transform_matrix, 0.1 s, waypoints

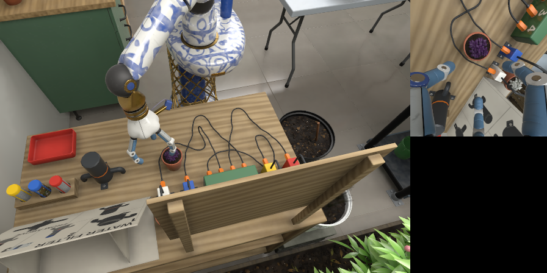R 562 -261 148, 20 10 -97, 98 -2 20, 91, tips 0 -53 147, 47 27 147, -46 27 147. Base. Camera 955 -206 818, -51 13 -85, 25 97 0
matrix: -0.002 0.979 0.203 0.562 0.995 -0.018 0.100 -0.261 0.102 0.202 -0.974 0.148; gripper: 0.091; thumb: 0.000 -0.053 0.147; index: 0.047 0.027 0.147; middle: -0.046 0.027 0.147
base: 0.000 0.000 0.000

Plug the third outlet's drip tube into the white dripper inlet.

matrix: -0.009 0.995 0.101 0.466 1.000 0.008 0.011 -0.258 0.010 0.102 -0.995 0.167; gripper: 0.099; thumb: 0.000 -0.058 0.146; index: 0.051 0.029 0.147; middle: -0.050 0.029 0.147
